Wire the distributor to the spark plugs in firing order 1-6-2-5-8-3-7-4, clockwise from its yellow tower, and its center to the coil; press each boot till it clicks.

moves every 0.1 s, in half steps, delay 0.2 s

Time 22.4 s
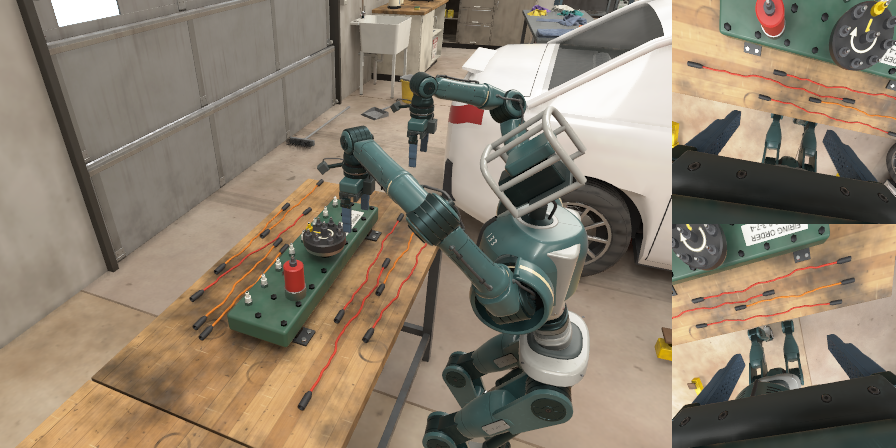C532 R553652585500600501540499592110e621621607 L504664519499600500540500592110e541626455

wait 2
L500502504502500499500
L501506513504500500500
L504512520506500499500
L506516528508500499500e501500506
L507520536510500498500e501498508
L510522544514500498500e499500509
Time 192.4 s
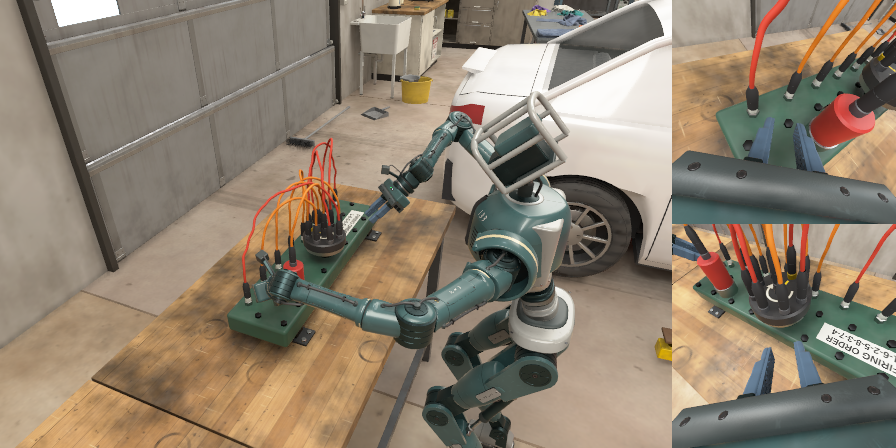C532 R518700581429568482467491594032e598652653 L447709506471564571592498539030e533680439

R596526596522458466500 L613500499485526491500
R598526595523460468500e580530533 L617502493491516495500
R597526597523460468500e577526526 L617504488497508497500
R597524597525460467500e570524520 L620506485498506501500
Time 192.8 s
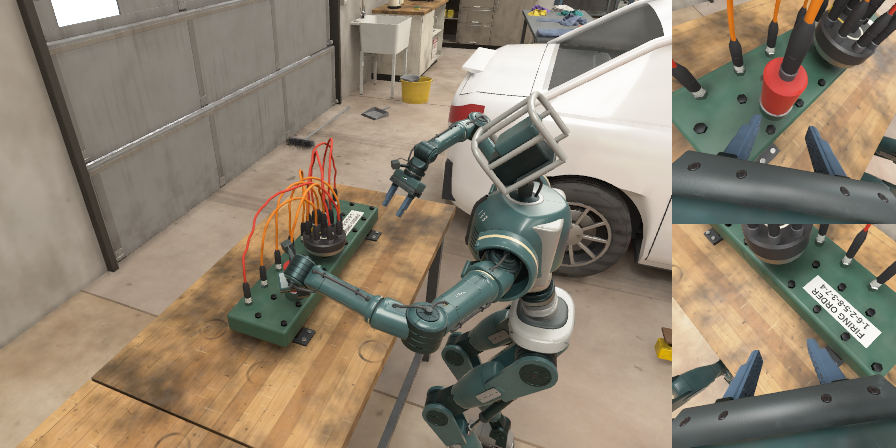C532 R538705600453585477439488578060e618659665 L469709506492575566598494518060e538679434

R595524598525462467500e561526515 L620508485500506504500
R587522589523466473500e552524510 L609506485501506506500
R574518575518470477500e542520506 L595506487502506504500
R553514556514478481500 L568504492501504502500
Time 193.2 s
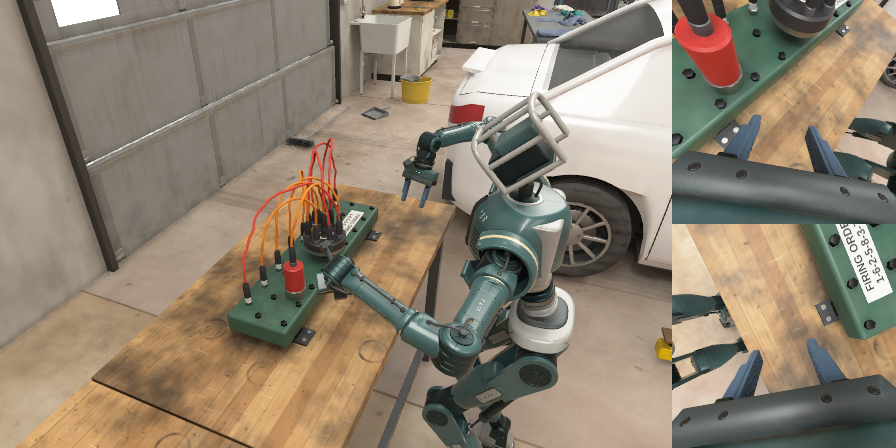C532 R558710620479596482418493556060e633664669 L494710504495576564599496513060e554684422

R534508538510486487500 L543502494501502502500
R515504520506494493500 L519500498
R506502508 L506500499
R499502503502500499500
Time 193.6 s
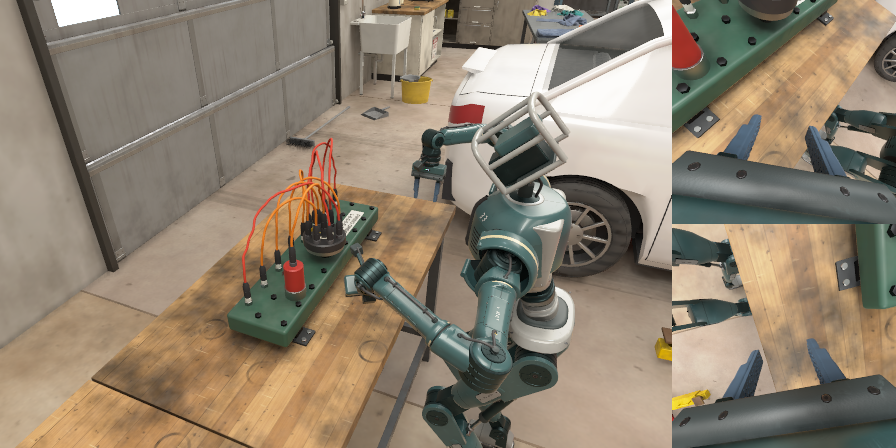C532 R570712632495599489409500541060e640668670 L509711502494576565599499511060e566688417

hold
hold
R500500500
hold
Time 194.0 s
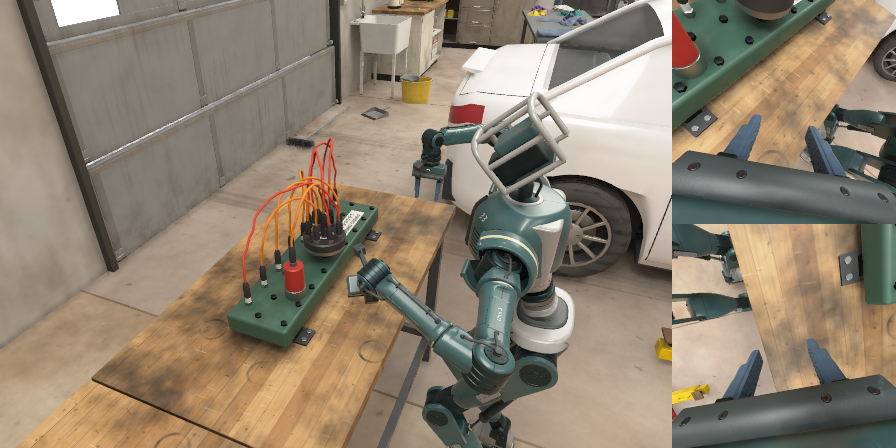C532 R571713633496599490408500540060e640668670 L510711501494576565599499511060e567688417

hold
hold
hold
hold
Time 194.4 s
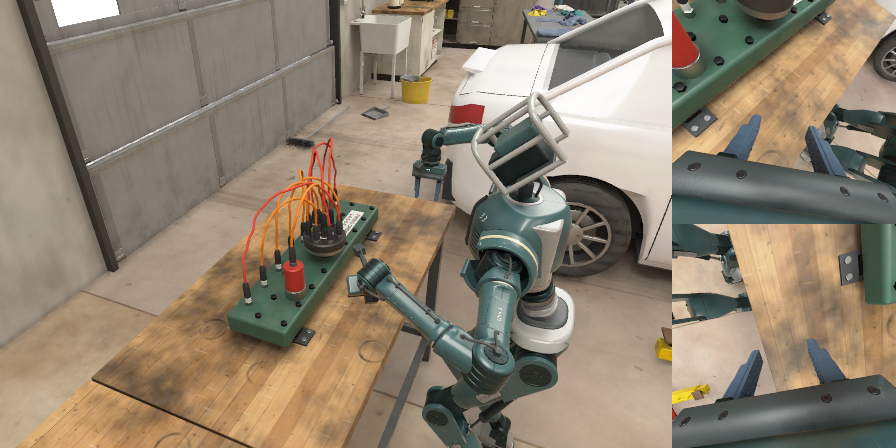C532 R571713633496599490409500540060e640668670 L510711501494576565599499511060e567688417

hold
hold
hold
hold
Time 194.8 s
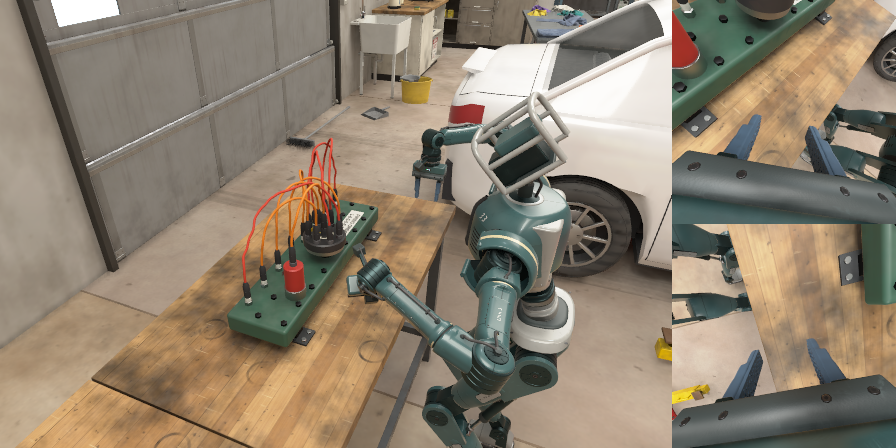C532 R571713633496599490409500540060e640668670 L510711501494576565599499511060e567688417

done
